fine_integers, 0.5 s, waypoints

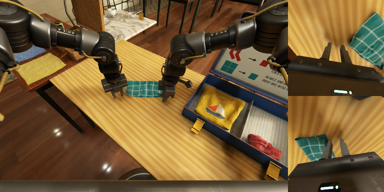R 518 -105 39, 3 7 -100, -100 1 -3, 25. L 534 138 39, 4 0 -100, 39 -92 1, 29. Base. Head 0 52. Camera 125 0 555, 61 0 -79, 0 -100 0
51798,-10506,3898,-21647,21749,390,2499,53403,13838,3936,30712,6235,577,2883,0,0,0,11,9090

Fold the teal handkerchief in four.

52014,-10665,7711,-21731,21854,599,3598,52885,15112,7728,30746,6240,337,3579,-1,0,1,17,9092
